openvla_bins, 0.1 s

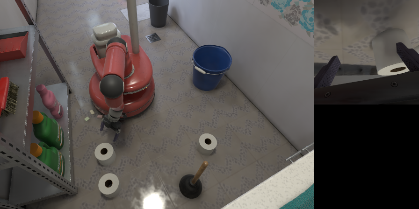R -310 189 1268, -35 82 44, 78 52 -34, 110. Camera 1245, 1 -57 -82

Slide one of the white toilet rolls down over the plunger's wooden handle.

129 136 123 126 122 120 255
